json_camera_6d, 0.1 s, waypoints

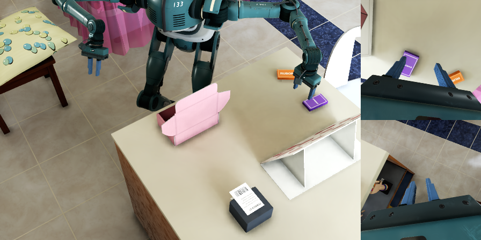R -391 -216 1984, -13 91 39, -94 -24 25, 26. L 537 -126 1920, 4 62 78, -62 -60 51, 73. Base. Camera 1536, -5 -62 -78
{"right": {"position": [-0.391, -0.216, 1.984], "rotation": [-0.317, 0.335, -0.887, -0.940, -0.237, 0.247], "gripper": 0.026}, "left": {"position": [0.537, -0.126, 1.920], "rotation": [-0.786, 0.503, -0.361, -0.617, -0.598, 0.511], "gripper": 0.073}, "base": [0.000, 0.000, 0.000]}

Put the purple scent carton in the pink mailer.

{"right": {"position": [-0.391, -0.216, 1.983], "rotation": [-0.319, 0.332, -0.888, -0.939, -0.236, 0.249], "gripper": 0.026}, "left": {"position": [0.599, -0.127, 1.922], "rotation": [-0.888, 0.384, -0.254, -0.458, -0.678, 0.575], "gripper": 0.073}, "base": [0.000, 0.000, 0.000]}
